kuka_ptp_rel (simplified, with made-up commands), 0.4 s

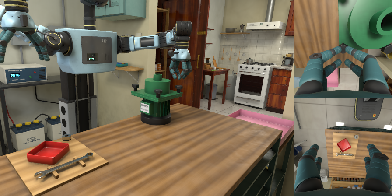R joints 24 120 -11 107 121 -96 -81, 345 -453 1199, 0 0 -100, 0 100 0, 112, tips 19 -66 131, 19 66 131, -19 66 131, -19 -66 131. L joints 97 31 -86 77 -86 99 -138, 547 157 1102, 0 0 -100, -100 7 0, 7, tips 19 12 129, 19 -11 128, -19 -11 128, -19 12 128. Torso joints 752. Base. Camera 1072 -701 1253, -63 74 -25, 76 65 3

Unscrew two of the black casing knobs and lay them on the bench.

R: PTP_REL {A1 0.86, A2 -0.42, A3 -1.05, A4 0.10, A5 0.38, A6 0.60, A7 0.82}
L: PTP_REL {A1 0.03, A2 -0.05, A3 0.01, A4 -0.12, A5 0.01, A6 0.04, A7 -0.07}
L: GRIP(21.8)
